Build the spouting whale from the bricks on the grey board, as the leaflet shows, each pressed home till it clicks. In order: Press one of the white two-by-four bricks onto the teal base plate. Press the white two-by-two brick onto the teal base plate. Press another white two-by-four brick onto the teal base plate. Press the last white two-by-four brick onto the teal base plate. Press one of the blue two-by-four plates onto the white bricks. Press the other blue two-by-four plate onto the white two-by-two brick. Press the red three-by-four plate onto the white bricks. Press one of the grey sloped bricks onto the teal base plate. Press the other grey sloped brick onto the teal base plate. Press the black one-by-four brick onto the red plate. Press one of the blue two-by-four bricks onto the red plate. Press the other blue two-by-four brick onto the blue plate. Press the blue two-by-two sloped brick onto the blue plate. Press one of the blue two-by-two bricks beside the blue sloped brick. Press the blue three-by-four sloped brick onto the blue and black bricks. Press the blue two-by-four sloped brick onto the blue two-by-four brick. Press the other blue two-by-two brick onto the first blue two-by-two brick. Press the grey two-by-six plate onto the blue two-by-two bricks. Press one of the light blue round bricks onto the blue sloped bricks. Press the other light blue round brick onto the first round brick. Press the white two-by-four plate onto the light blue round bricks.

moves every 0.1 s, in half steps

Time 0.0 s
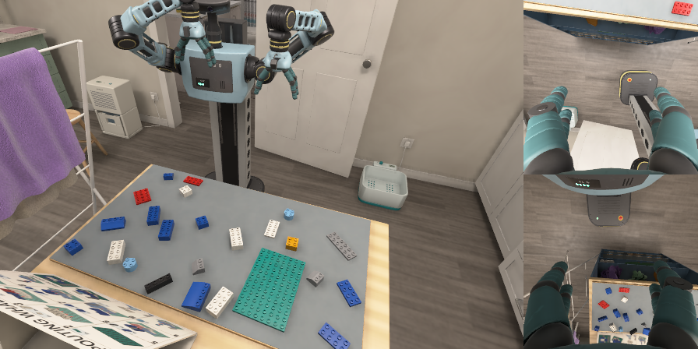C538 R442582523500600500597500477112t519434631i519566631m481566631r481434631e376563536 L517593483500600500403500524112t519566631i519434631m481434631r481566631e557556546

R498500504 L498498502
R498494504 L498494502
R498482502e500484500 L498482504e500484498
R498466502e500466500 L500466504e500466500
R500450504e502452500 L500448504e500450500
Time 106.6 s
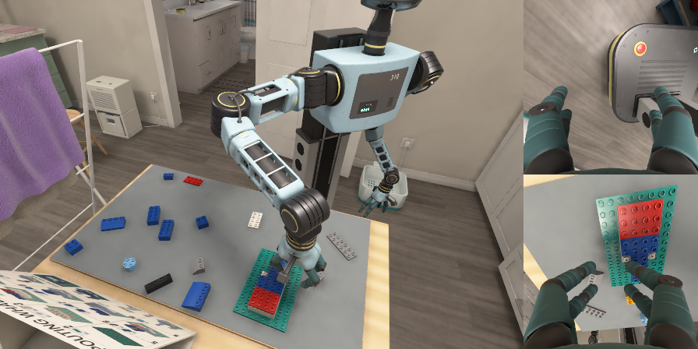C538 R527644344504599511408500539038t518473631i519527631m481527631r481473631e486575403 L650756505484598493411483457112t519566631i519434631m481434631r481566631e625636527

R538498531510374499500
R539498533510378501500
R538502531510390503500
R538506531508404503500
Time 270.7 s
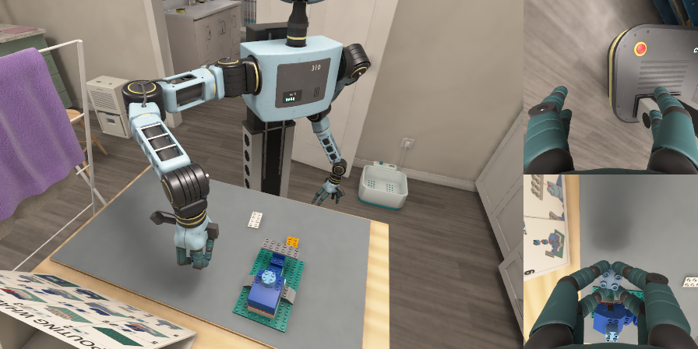C538 R473637346500600500522500597003t520491630i519510630m481508630r481492629e434574411 L593756520484598493411483457112t519566631i519434631m481434631r481566631e567636541

R651452470500516500500
R648458473500516498500
R634468475500514498500
R616484479498510498500
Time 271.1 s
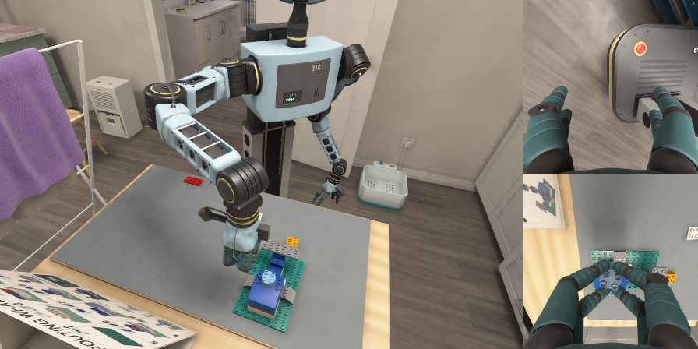C538 R499629341500600501532499595003t520492630i519511630m481508630r481492629e452571401 L592756520484598493411483457112t519566631i519434631m481434631r481566631e567636541

R583510485
R552532493
R524538497
R508532501
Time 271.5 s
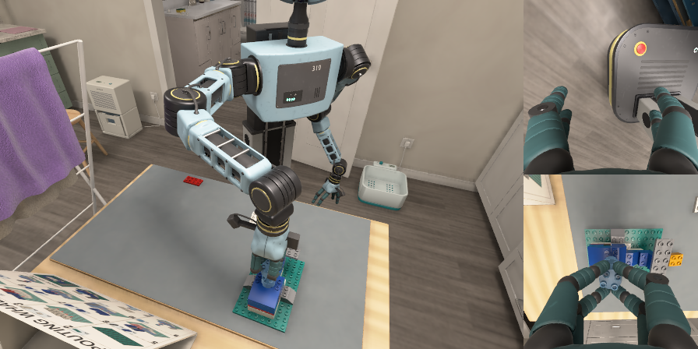C538 R510633339500600501534500594003t520492630i519511630m481508630r481492629e461572397 L593756520484598493411483457112t519566631i519434631m481434631r481566631e567636541

R502518502t499506497i500491497m500492496r500507497
R500508502500502500500t499505498i500493498m500494497r500505498
hold
R500500502
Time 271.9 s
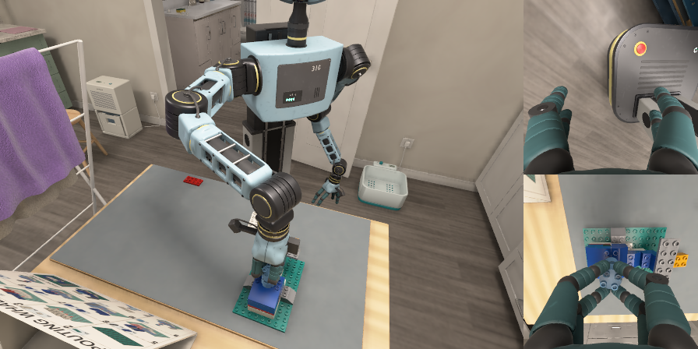C538 R510636339500600501535500594003t520492630i519511630m481508630r481492629e462573397 L592756520484598493411483457112t519566631i519434631m481434631r481566631e567636542

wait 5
R498498502
hold
hold
hold
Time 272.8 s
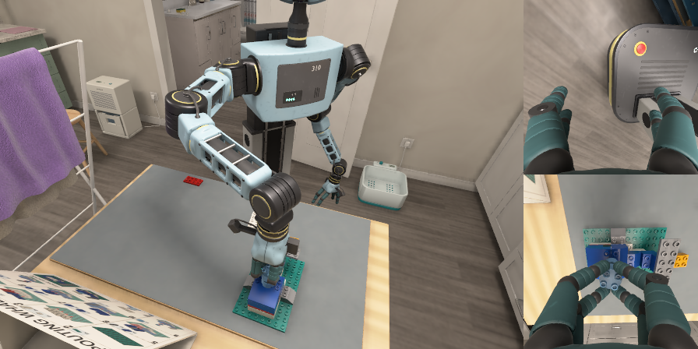C538 R510636339500600501535500594004t520492630i519511630m481508630r481491629e461573397 L593756520484598493411483457112t519566631i519434631m481434631r481566631e567636541

R501486504500494500500
R501474504500486500500
R501468504500468500500
R501476504498454500500
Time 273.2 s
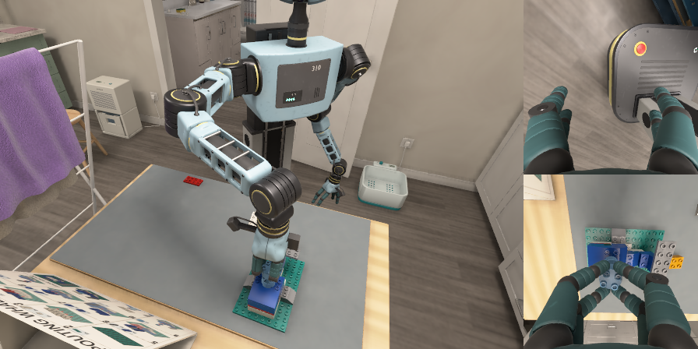C538 R510633339500600501530499595004t520492630i519511630m481508630r481491629e461572397 L593756520484598493411483457112t519566631i519434631m481434631r481566631e567636541

R501496504498456500500
R501514504500468500500i500491497m500492497r500507498
R501522504500484500500t498507497i500490496m500491496r500508497
R500518502t498505498i500493497m500493497r500505498
